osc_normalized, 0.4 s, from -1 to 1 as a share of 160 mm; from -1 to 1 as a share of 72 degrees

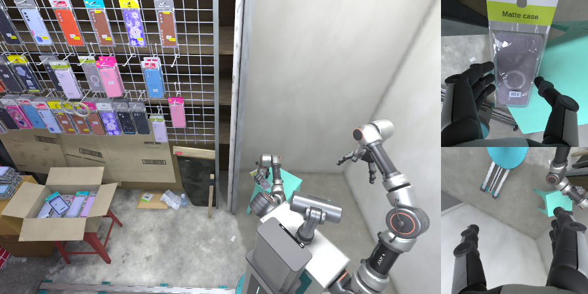R 408 40 1165, 0 0 -100, 0 100 0, 126, tips 0 -75 145, 23 74 147, 0 74 147, -23 74 147. L 490 627 465, 1 0 -100, 99 -15 1, 70, tips 0 45 145, 23 -43 147, 0 -43 146, -23 -43 146. Base. Camera -531 -190 1995, 43 59 -68, 81 -59 0

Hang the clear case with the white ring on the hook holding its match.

[0.000, 0.000, 0.000, 0.000, 0.000, 0.000, -1.00, 0.000, 0.000, 0.000, 0.000, 0.000, 0.000, 0.000, 0.000, 0.000, 0.000, 0.000, 0.000, -0.095, 0.076, -0.002, 0.005, 0.002, 0.028, -0.11, 0.000, 0.000, 0.000, 0.000, 0.000, 0.000, 0.000, 0.000, 0.000, 0.000, 0.000, 0.000, 0.000, 0.000, 0.000]
